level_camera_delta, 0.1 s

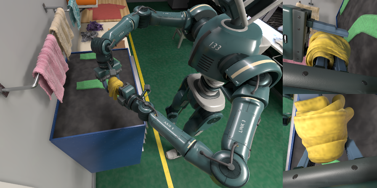R -118 530 456, 11 99 -13, -75 0 -66, 52. L -100 505 438, -66 16 73, 12 99 -11, 10. Base. Camera 1639, 3 79 62, 100 -4 0

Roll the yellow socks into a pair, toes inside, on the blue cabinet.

R500500500500500500496 L500500500500500500501 B500500500
